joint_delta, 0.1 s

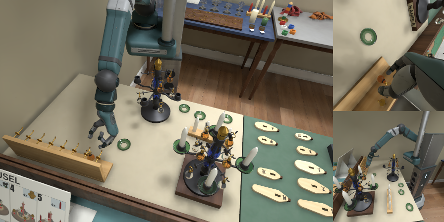R joints -82 54 75 19 -85, 191 692 116, 65 29 -70, -74 48 -48, 23, tips 15 21 124, 15 73 125, 6 44 74. Torso joints 651. Base. Camera -21 1139 785, -6 -68 -73, -100 0 8

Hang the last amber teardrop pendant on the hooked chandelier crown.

R486541456501417501t500500500i500500500m500500500
